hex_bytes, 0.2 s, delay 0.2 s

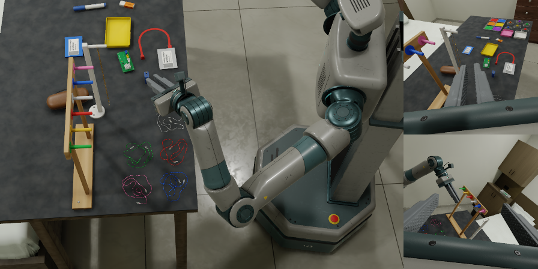R 167 1180 1289, -69 17 -71, -71 -38 59, 128. L -111 1419 1004, -50 48 72, 82 -1 57, 14. Camera 2626, 2 87 50, 100 -2 0

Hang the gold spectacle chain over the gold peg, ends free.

7FF8027FD8008008000008E56F59DE79E7A8828E33
